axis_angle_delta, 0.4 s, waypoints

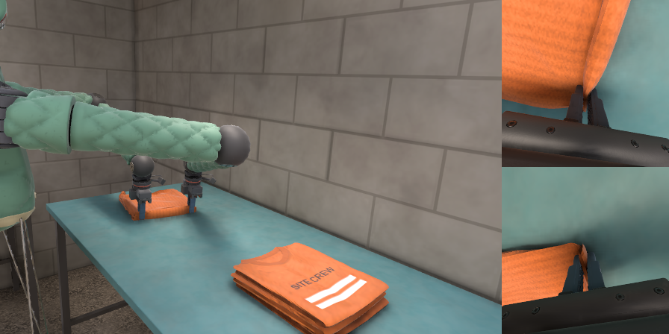R 766 42 819, 2 12 -99, -19 -97 -12, 8. L 563 82 820, 2 10 -99, -19 -98 -10, 9. Base. Camera -23 -1188 1343, 66 72 -22, 75 -66 6

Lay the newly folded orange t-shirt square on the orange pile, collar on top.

right position: 0.2 0.3 1.2; rotation: -0.94 -0.34 0.00 0.9; gripper: 0.6
left position: 0.1 0.4 1.3; rotation: 0.97 -0.18 0.17 0.1; gripper: 0.6
base: 0.0 0.0 0.0
